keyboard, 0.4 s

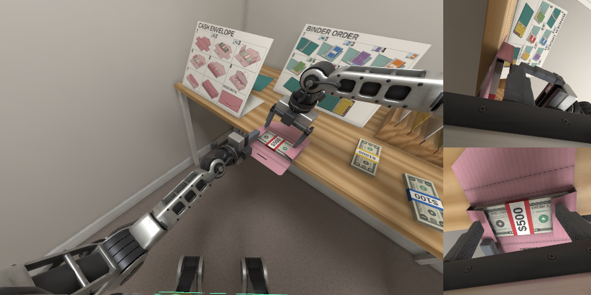R 209 376 393, -10 99 10, 69 14 -71, 110. L 123 387 407, 71 0 70, -5 -100 5, 0. Base. Camera 1201, 0 75 66, 100 0 0

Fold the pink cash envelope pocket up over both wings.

R> f16 w1 k5 l5
